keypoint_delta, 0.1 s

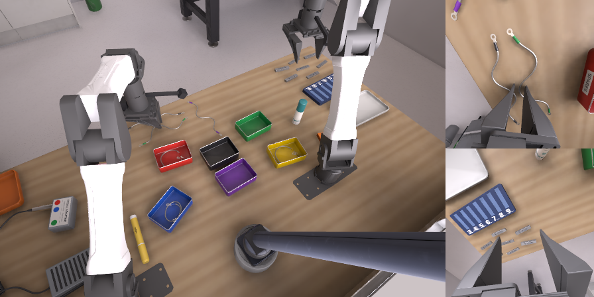R 286 511 723, 1 100 0, -95 0 -30, 75. L -199 633 539, -1 100 4, 5 4 -100, 20. Camera 646, 1 82 57, 100 -1 0

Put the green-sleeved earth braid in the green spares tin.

R500500500496500498504500501 L500500496500500513502502479
